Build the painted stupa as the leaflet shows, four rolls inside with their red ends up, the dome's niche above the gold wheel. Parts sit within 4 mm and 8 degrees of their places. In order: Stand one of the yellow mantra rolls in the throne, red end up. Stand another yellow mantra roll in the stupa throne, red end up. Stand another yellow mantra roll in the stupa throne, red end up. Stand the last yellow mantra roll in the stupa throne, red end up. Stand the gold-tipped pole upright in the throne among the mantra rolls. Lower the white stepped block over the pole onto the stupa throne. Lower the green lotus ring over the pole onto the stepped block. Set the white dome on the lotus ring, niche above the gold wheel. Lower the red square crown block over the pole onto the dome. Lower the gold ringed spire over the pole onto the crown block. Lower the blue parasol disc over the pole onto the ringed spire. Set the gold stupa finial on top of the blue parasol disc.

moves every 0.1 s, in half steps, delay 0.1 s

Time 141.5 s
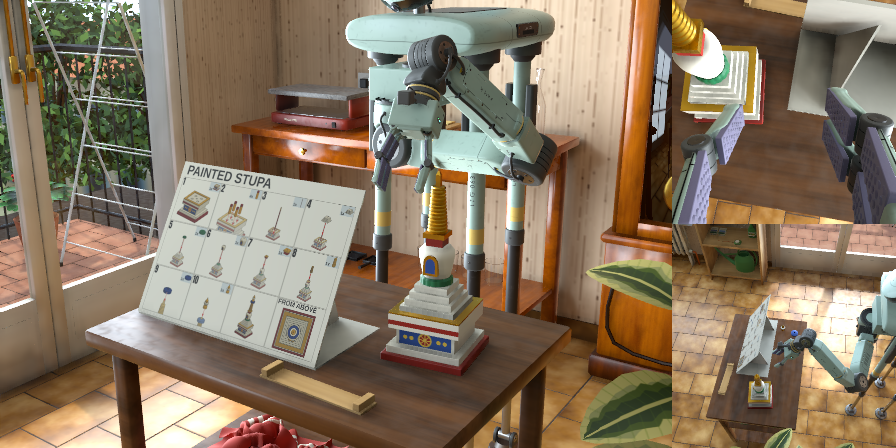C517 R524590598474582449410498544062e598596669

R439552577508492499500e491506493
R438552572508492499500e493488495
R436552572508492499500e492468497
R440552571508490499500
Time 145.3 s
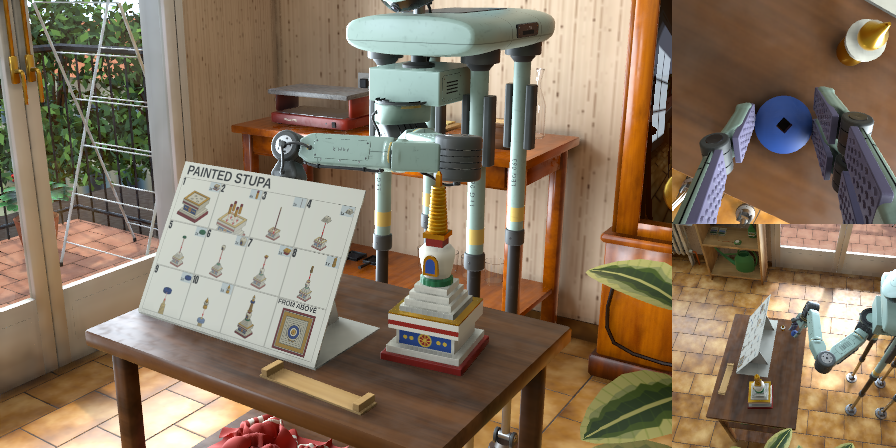C517 R467647656489592462401495515044e558591647

R527424467500496500500
R544428443500492500500
R556434429500490500500
R558440425500490500500
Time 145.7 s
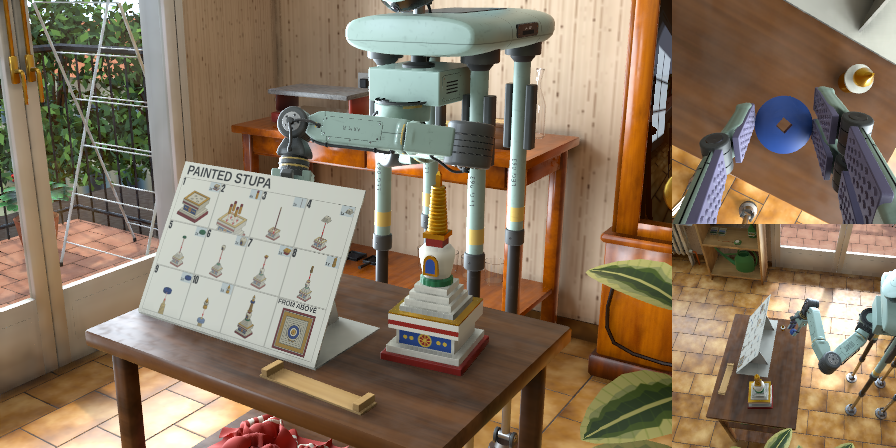C517 R473632649490592462401495512044e566584651

R558440425500490498500e553492523
R560440425500490498500e547482526
R560442425498490500500e548456537
R560440425498490500500e543452538
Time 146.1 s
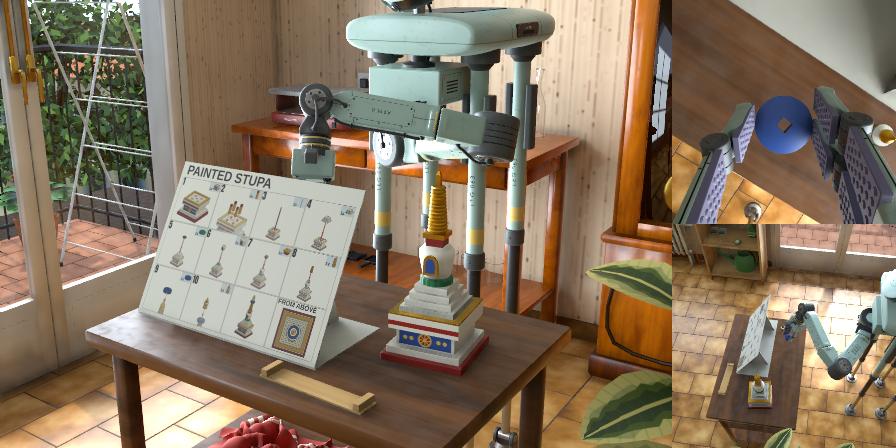C517 R486619633494592462400495505044e578581657

R558440427498490500500
R559442423500490500500
R560442425500490500500
R560440427498490500500
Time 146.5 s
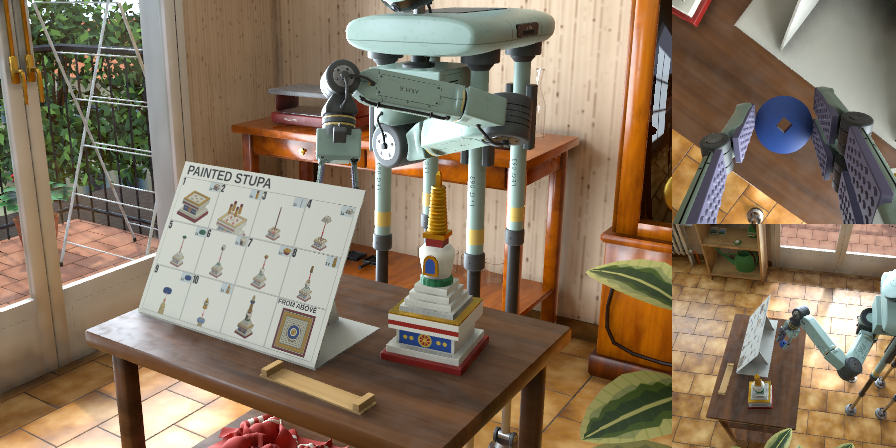C517 R499606617496592461400495498044e586574663

R558440427498490500500
R558442425498490500500
R558444425498490498500
R558442425498488498500
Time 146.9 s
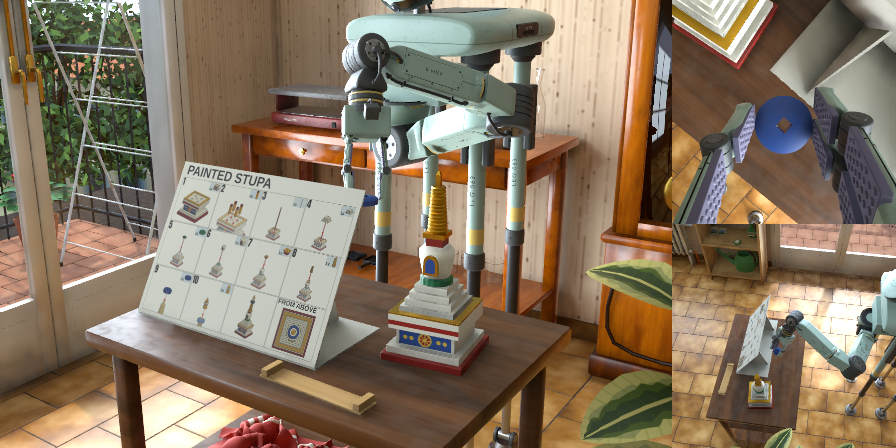C517 R513593601499592462401494491044e587570666

R558440425498490500500
R558440425496490499500
R558442427496490497500
R556444429498490498500e456484484
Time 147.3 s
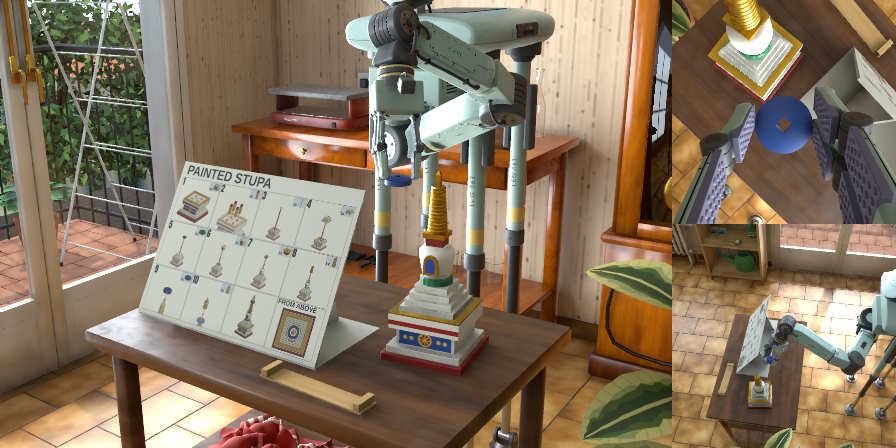C517 R526580584502592461402495483044e582564665

R551450436498490500500e452488479
R539462449498492500500
R520478472
R505492491
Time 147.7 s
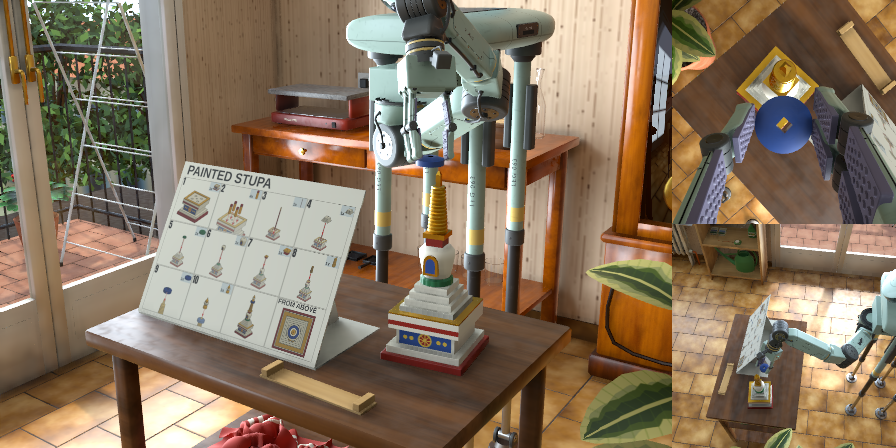C517 R537569571504592462403494476044e572560662

hold
hold
hold
hold
R498500502
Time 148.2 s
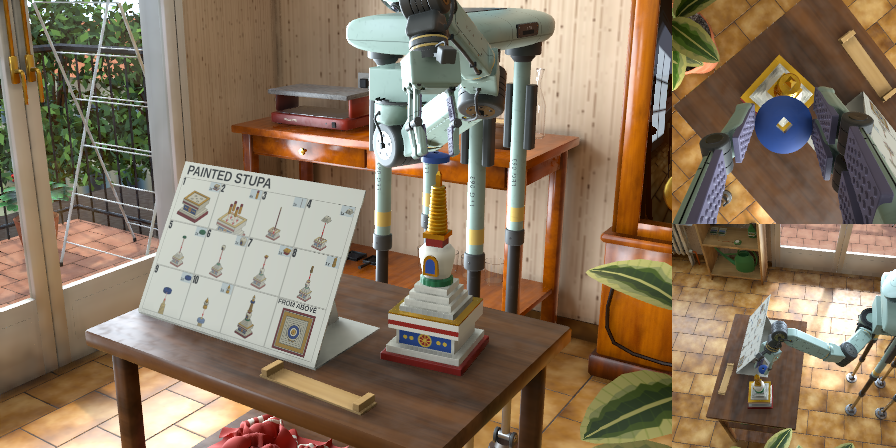C517 R538568570505592461403495476044e571560662

R496500501
R498500500
hold
hold
hold
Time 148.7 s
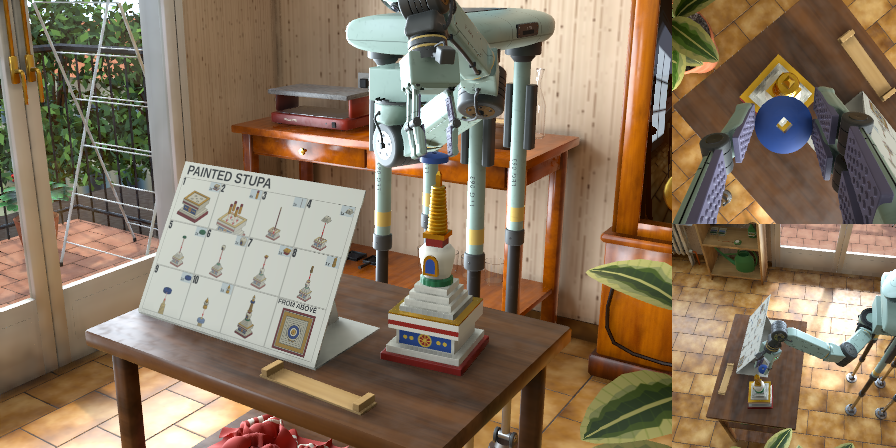C517 R538568570505592461403495476044e571560662

R501500480
R501500460
R502502456
R503504466498500498500
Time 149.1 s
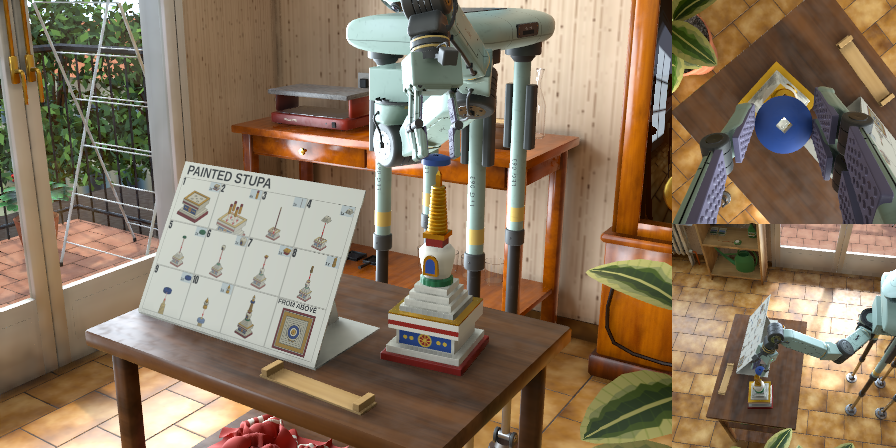C517 R538568565504592462403495476044e566559660

R503506480
R499510490
R501514496
R502518500
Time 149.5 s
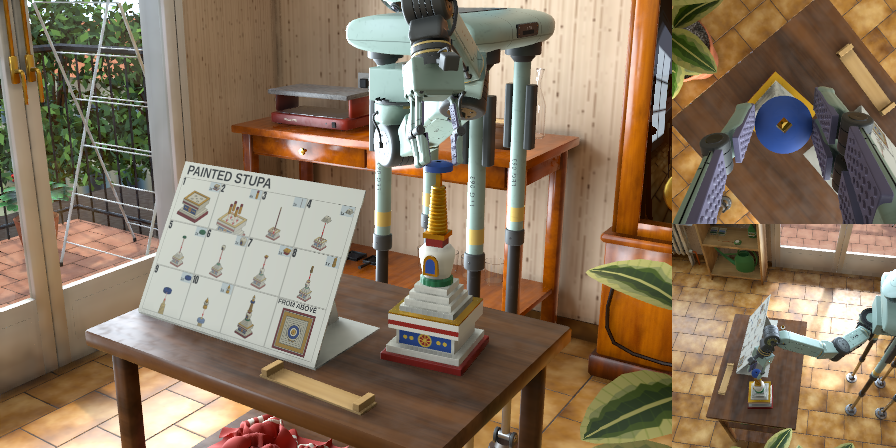C517 R538570561505592461403495476044e562560658

R502520500
R500520500
R498520500
R500518500
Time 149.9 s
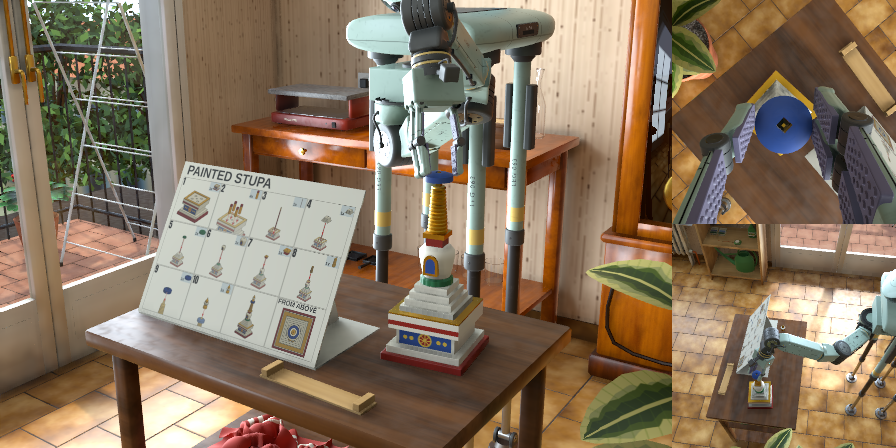C517 R538575561505592461403495476044e565562658

R500510500
hold
hold
R500502500500502500513
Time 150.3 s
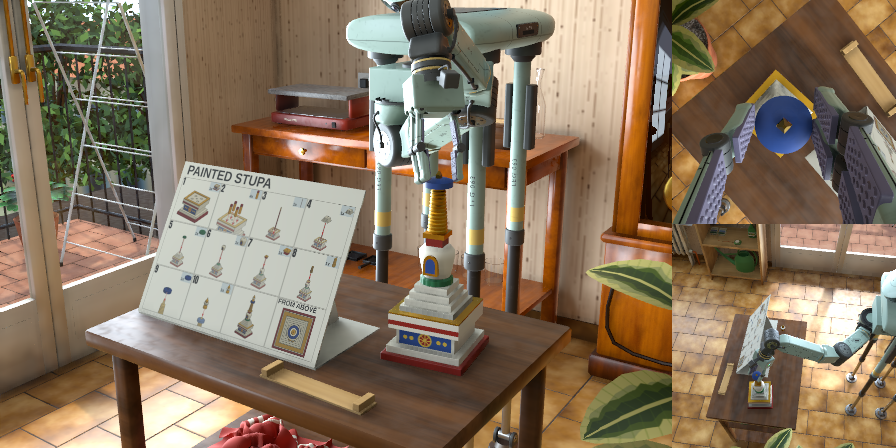C517 R538576561505592461403495476044e567563658

hold
R500500500500500500500
hold
hold
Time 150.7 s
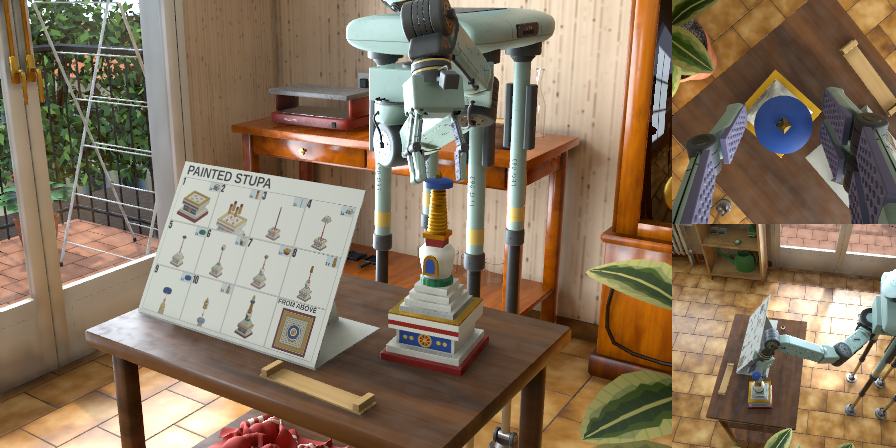C517 R538576561505592461403495477057e567564658

hold
R499484508
R497458522
R482448542500506500500
R458464561500514500500
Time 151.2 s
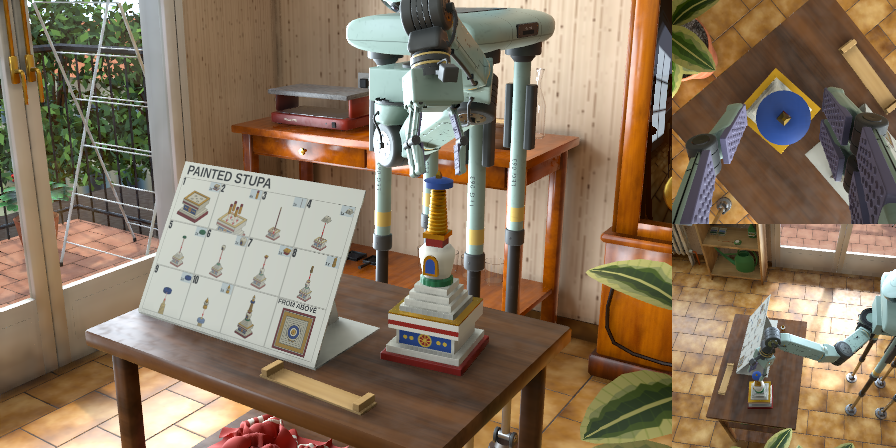C517 R538572563505592461403495477057e566561659

R438490568500522498500
R430512569500526498500
R426526571502528500500
R424534571502528500500e525528497
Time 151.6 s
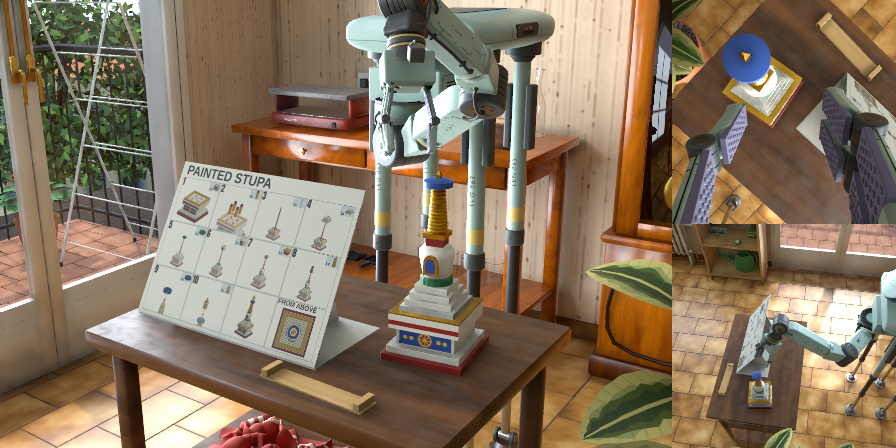C517 R526569577500591459400497491057e573560662

R426540569502528500500
R428548567502526500500
R431554565502526500500
R431560563500526500500
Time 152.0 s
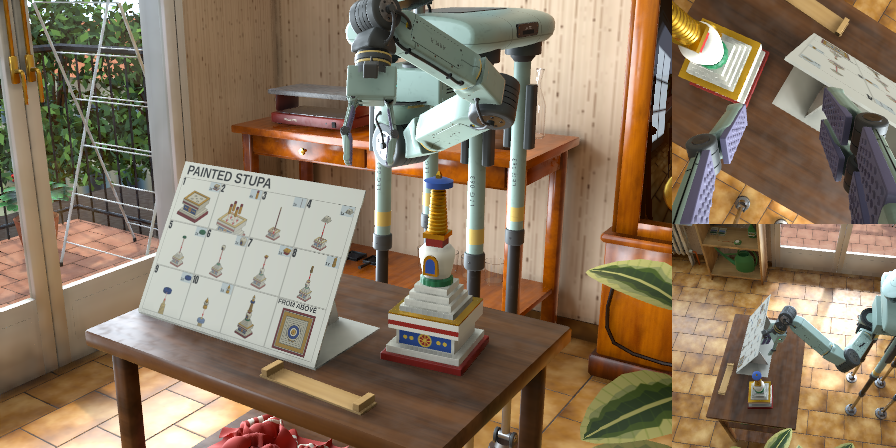C517 R510577592493591460401497511057e578566662

R433566560500524500500
R436570558502524500500
R440568557502524500500
R440568559500524500500
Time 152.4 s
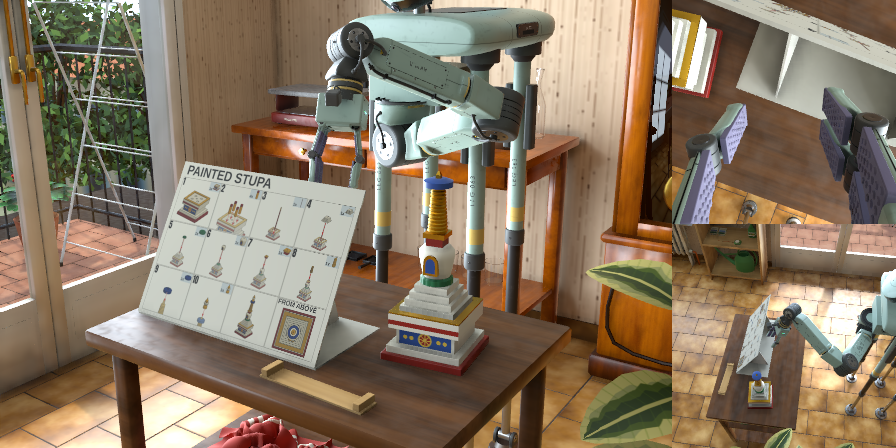C517 R495591605486591461404498529057e580573660

R440568559500522500500
R438564558502522500500e482534481
R436562558502524500500e475536478
R435562560500524500500
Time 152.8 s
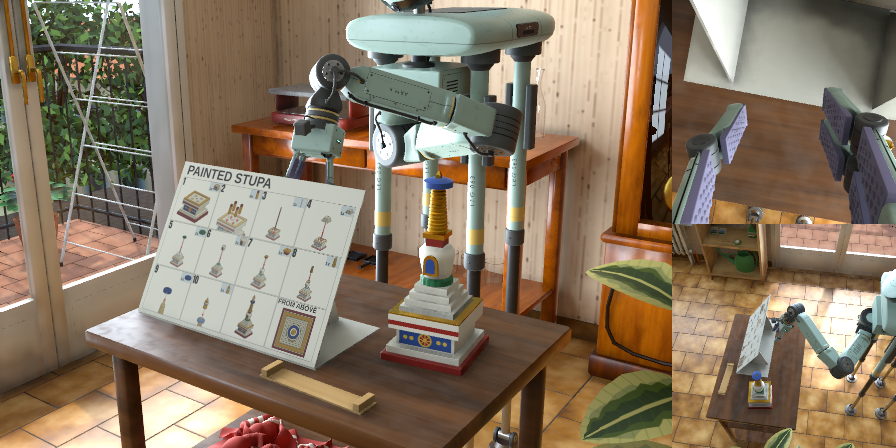C517 R482605617480591464411499545057e577580656

R435558562500524500500
R433556564500526500500
R433554564500526500500
R433554566500526500500
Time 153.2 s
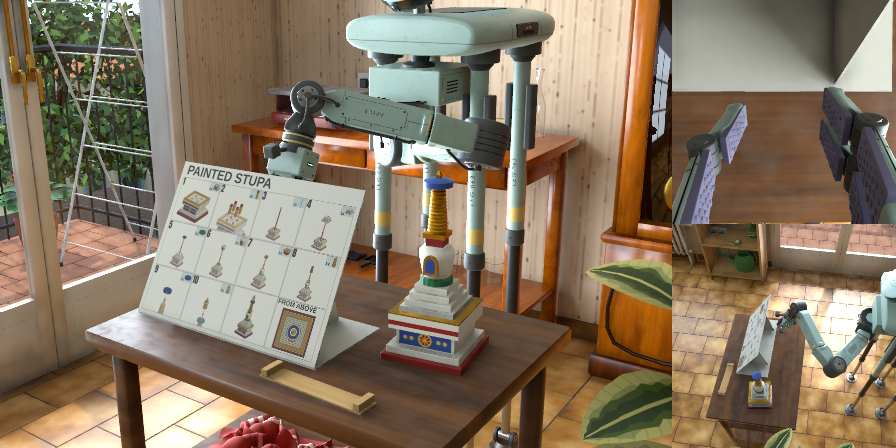C517 R467618630475591468421499561057e570586652

R437548560500524500500
R449538548500520500500
R467526534500512500500
R484510516500506500500
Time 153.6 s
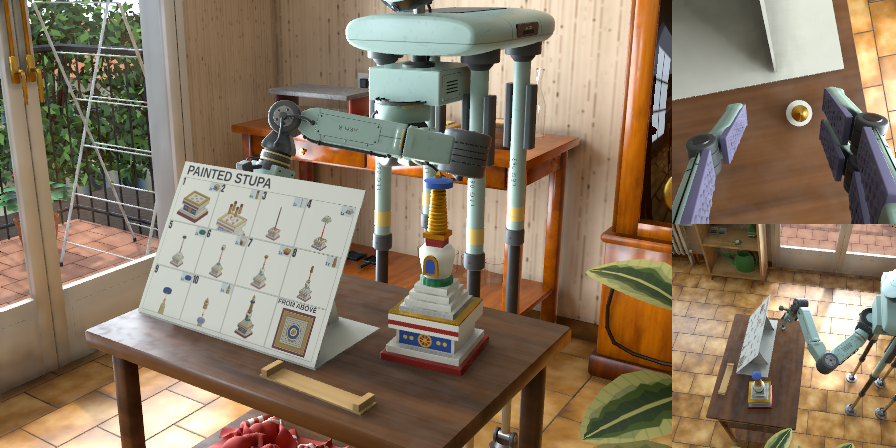C517 R454629643470591472432500574057e560589648

hold
hold
hold
hold
hold
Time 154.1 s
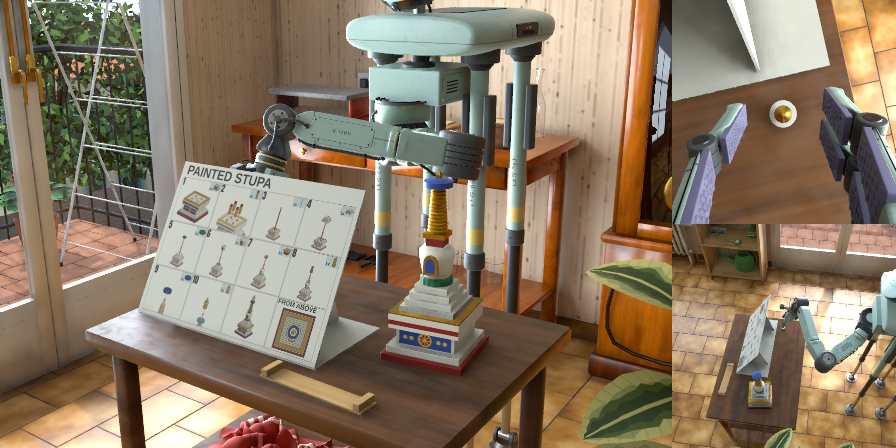C517 R452630645469591473434500575057e559590648

R502500500
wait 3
R500522500500500500488
R500542498
R500554498
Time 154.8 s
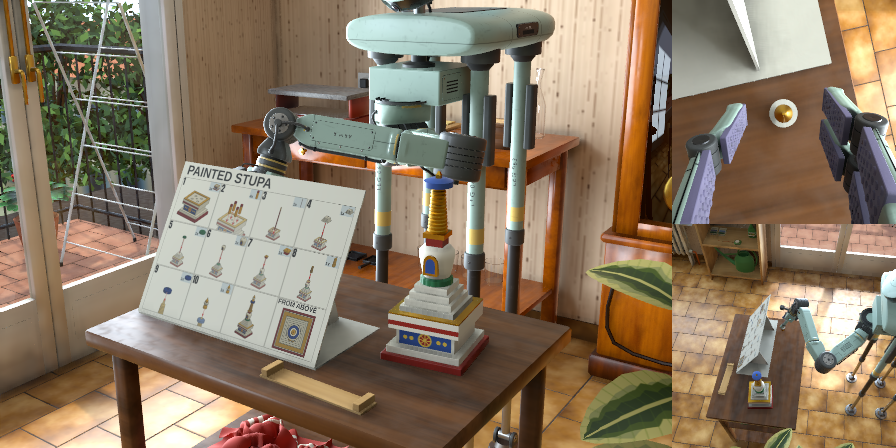C517 R452633645469591473434500575056e559590648

R500554500
R500540500
R500524498
R500512500
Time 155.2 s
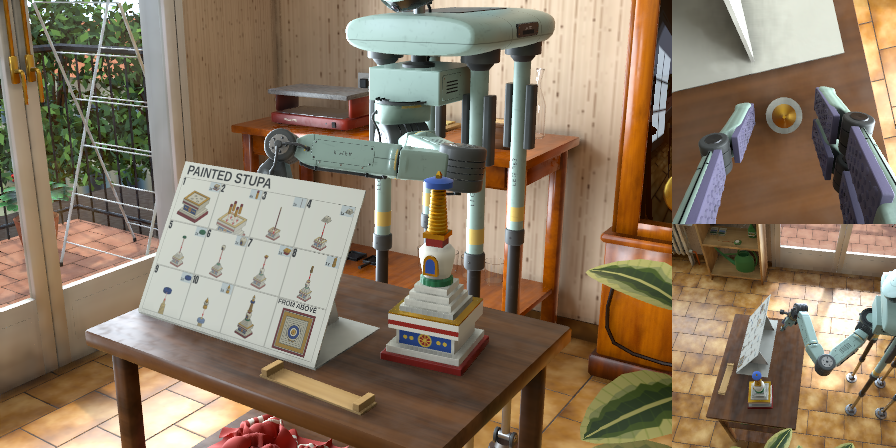C517 R452643645469591473434500575045e560596647

R500504500e500510500
hold
hold
R500498500
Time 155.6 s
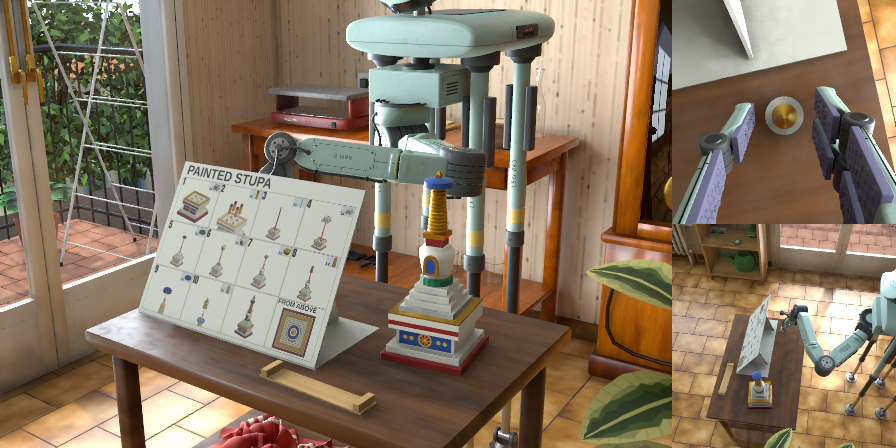C517 R452644645469591473434500575045e560598647

hold
R500500500500500502460
R500500500500500502460
R500500500500500500460
R500500500500500500461
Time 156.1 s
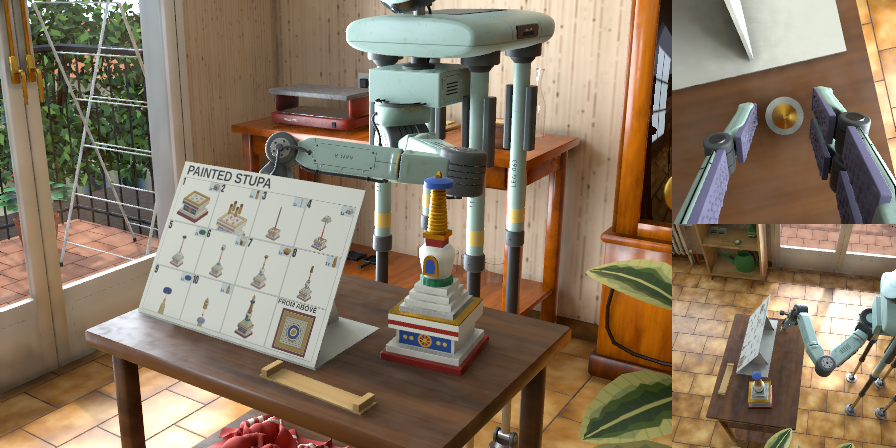C517 R452644645468591473434500575038e560598647

hold
hold
hold
hold
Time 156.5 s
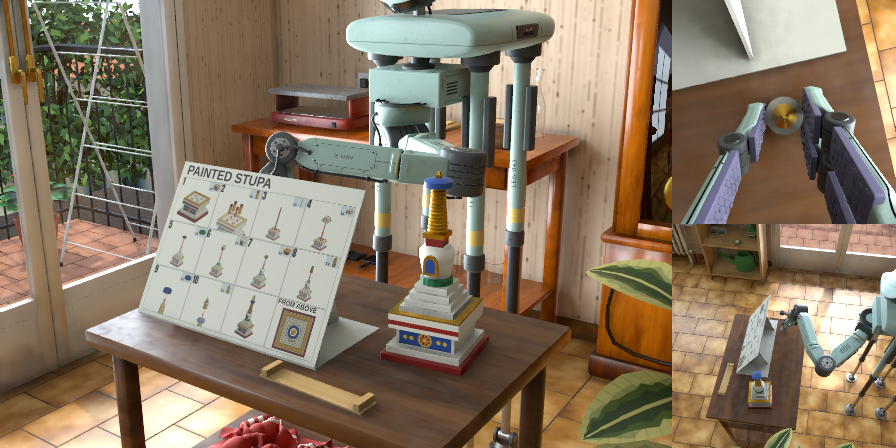C517 R452644645468591473434500575027e560598647

R502482498
R504452497
R520430483500498498500
R543428463500496498500
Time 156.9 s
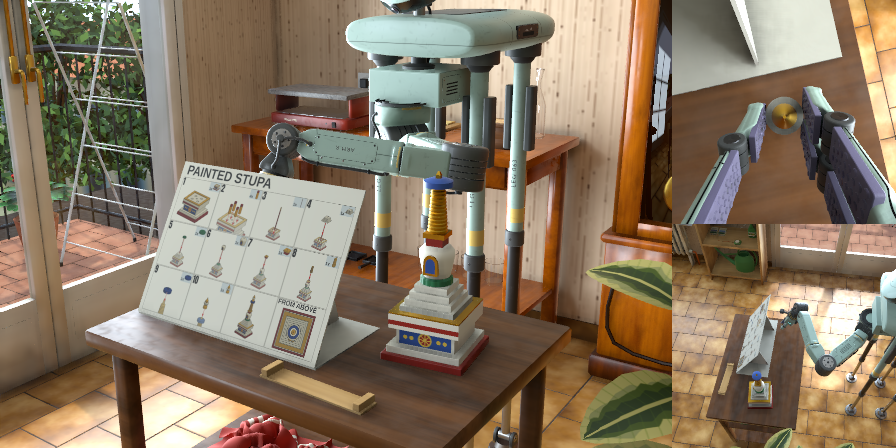C517 R453637644468591473434500575027e561595648

R560432447500494500500
R569440441500494500500
R569446441500494500500
R569444441500494500500
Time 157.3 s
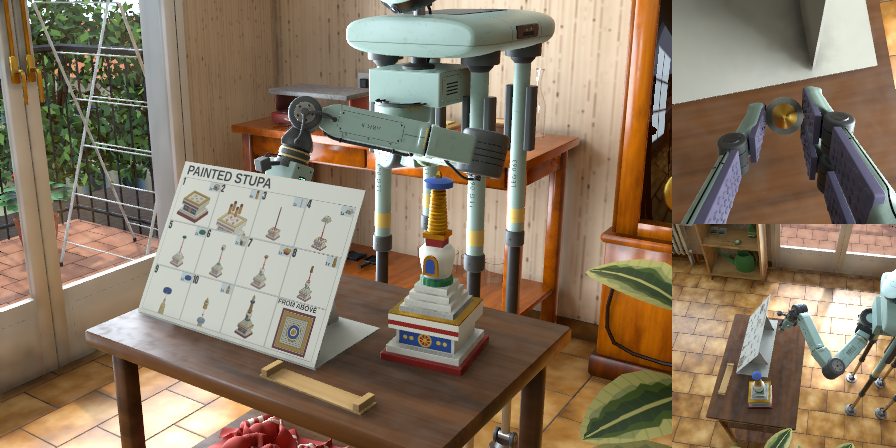C517 R466623633470591472431500573027e571590652

R571440439500494500500
R570438441500494500500
R566436442498494498500
R564434442498494498500
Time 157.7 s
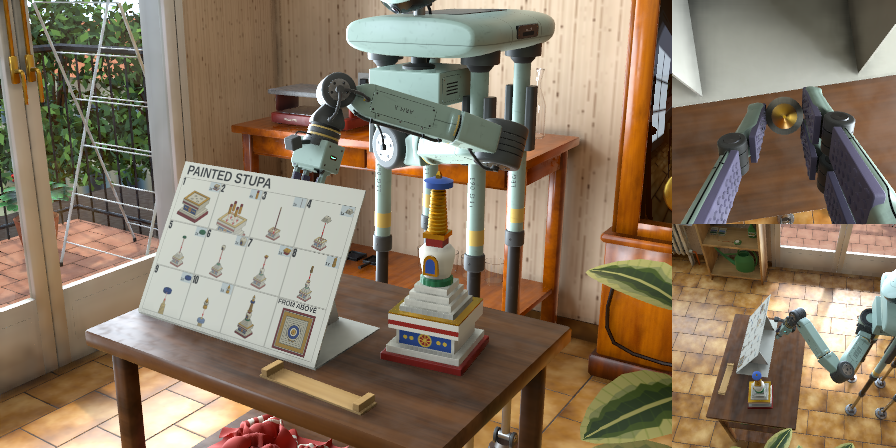C517 R482610620471591471428499570027e581587657

R564434446500494500500
R564432446500494500500e515480512
R562430446498494500500
R562432446498494500500
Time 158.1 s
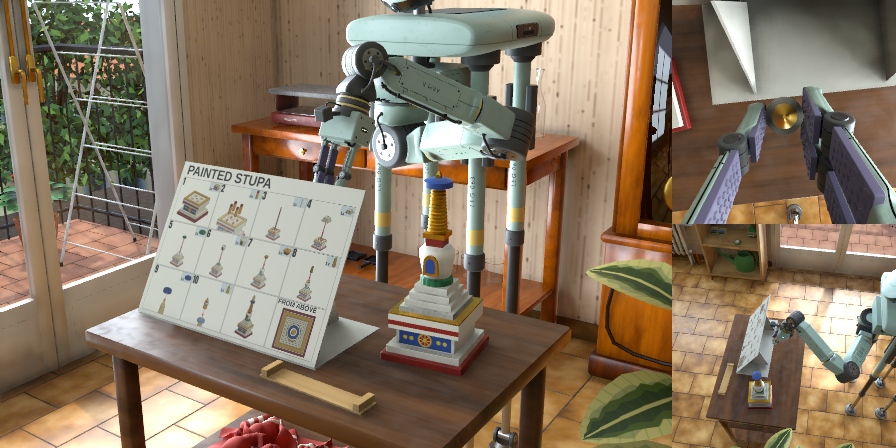C517 R496595608472591470426499567027e585582661

R564432444500494498500
R568434443500494498500
R569440441498494500500
R571446437498492500500
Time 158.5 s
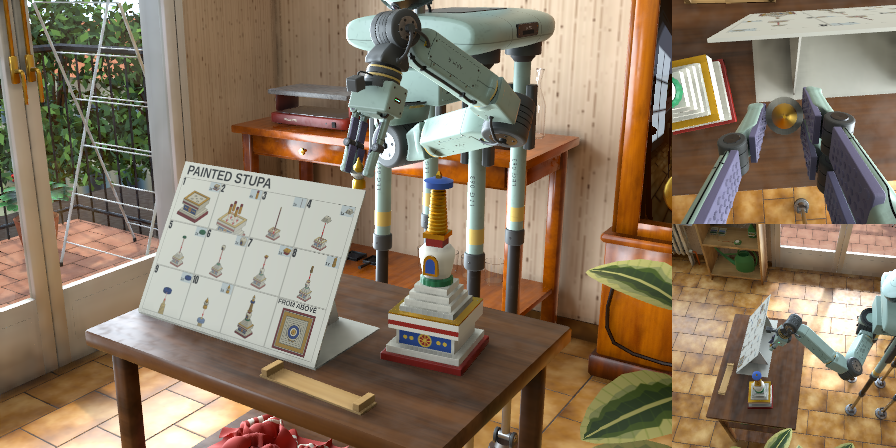C517 R511580596474591469423500564027e585575663

R573452437498492500500
R573460435498494500500
R580466432498494498500
R580470430498492498500
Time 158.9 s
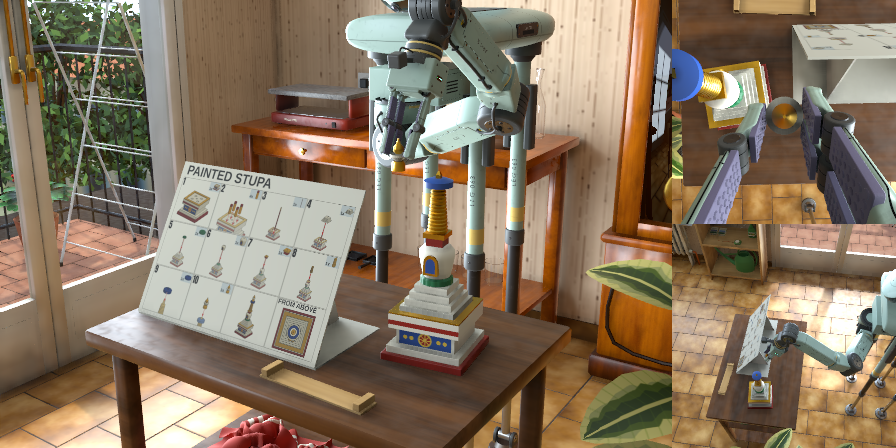C517 R527570582475591468420499560027e583569664

R571474437498492500500
R560480447498494500500
R541488465498496498500
R518494484
